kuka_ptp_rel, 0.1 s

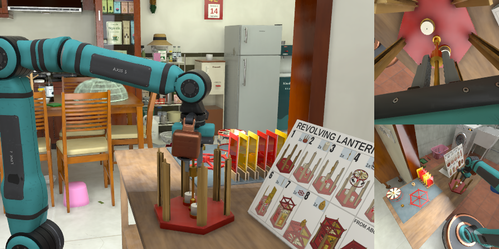R joints 33 -8 109 1 78 84, 492 -279 143, 1 1 -100, 89 -46 0, 21. Camera 124 -1265 491, 33 92 -21, 94 -33 1

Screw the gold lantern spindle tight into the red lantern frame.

PTP_REL {A1 0.00, A2 0.01, A3 -0.01, A4 -0.09, A5 0.03, A6 11.69}
GRIP(0.4)
